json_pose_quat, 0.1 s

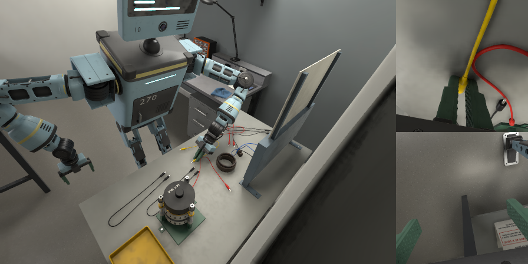R 29 -447 716, -1 2 -100, 0 100 2, 110. L 364 69 766, -6 -57 -82, 99 -11 1, 11. Base. Camera 809 -444 1563, -50 56 -66, 69 72 9
{"right": {"position": [0.029, -0.447, 0.716], "rotation": [0.003, 0.001, -1.000, -0.010], "gripper": 0.110}, "left": {"position": [0.364, 0.069, 0.766], "rotation": [0.201, 0.713, 0.635, -0.220], "gripper": 0.011}, "base": [0.000, 0.000, 0.000]}

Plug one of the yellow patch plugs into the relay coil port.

{"right": {"position": [0.030, -0.447, 0.716]}, "left": {"position": [0.368, 0.073, 0.785], "rotation": [0.203, 0.704, 0.644, -0.217], "gripper": 0.001}}
